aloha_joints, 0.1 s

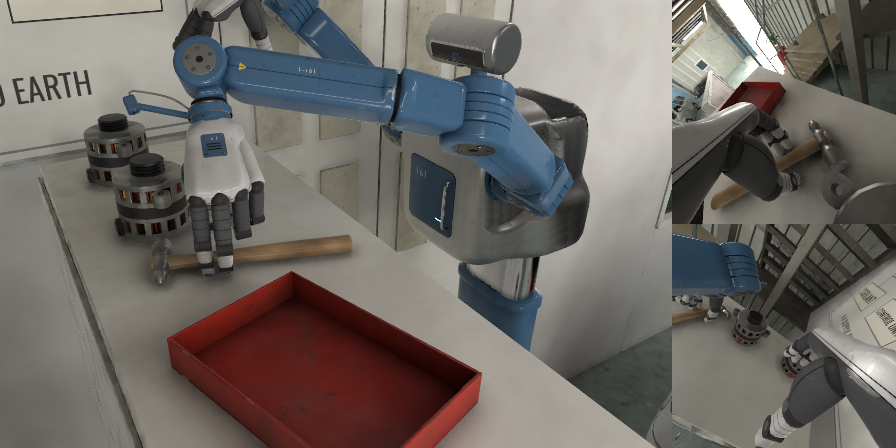R joints 138 18 -92 75 -80 94 -122, 695 6 207, 0 0 -100, 100 0 0, 136, tips 21 -16 175, 30 148 177, 6 149 178, -18 150 173, -40 147 146. L joints 128 22 -118 61 89 -107 99, 865 320 23, -1 -1 -100, -26 -97 1, 46, tips 21 -32 177, 34 -99 179, 9 -99 179, -14 -57 92, -31 -56 83. Torso joints 886. Camera 1103 1093 490, -45 -76 -47, -86 51 0
[2.241, 0.393, -2.058, 1.057, 1.556, -1.868, 1.722, 0.34, 0.021, -0.032, 0.177, 0.034, -0.099, 0.179, 0.009, -0.099, 0.179, -0.014, -0.057, 0.092, -0.031, -0.056, 0.083, 2.416, 0.310, -1.606, 1.313, -1.398, 1.643, -2.136, 1.00, 0.021, -0.016, 0.175, 0.030, 0.148, 0.177, 0.006, 0.149, 0.178, -0.018, 0.150, 0.173, -0.040, 0.147, 0.146, 0.886]

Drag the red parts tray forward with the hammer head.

[2.223, 0.375, -2.055, 1.025, 1.543, -1.855, 1.716, 0.31, 0.021, -0.035, 0.177, 0.034, -0.098, 0.178, 0.009, -0.098, 0.178, -0.014, -0.057, 0.094, -0.030, -0.056, 0.085, 2.417, 0.309, -1.605, 1.314, -1.397, 1.644, -2.134, 1.00, 0.021, -0.015, 0.175, 0.030, 0.148, 0.177, 0.006, 0.149, 0.178, -0.018, 0.150, 0.173, -0.040, 0.147, 0.146, 0.886]
